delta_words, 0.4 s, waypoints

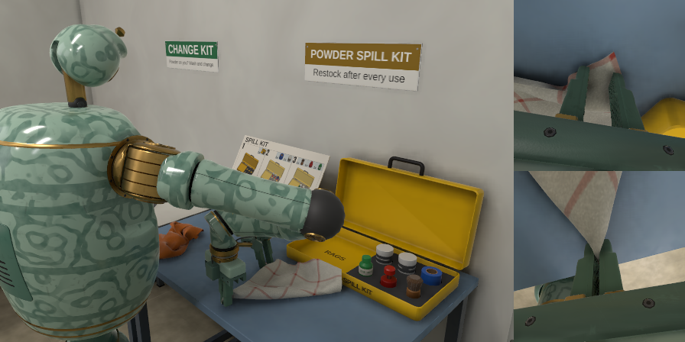R -85 629 899, -1 100 0, 61 0 -79, 3. L 17 638 1091, 20 97 -16, 64 -1 77, 23. Base. Camera 653, 0 31 95, 100 2 0

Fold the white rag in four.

R right 1 away 1 tipaway 0 open 2 L left 3 down 4 away 3 tipaway 0 close 13 B500500501
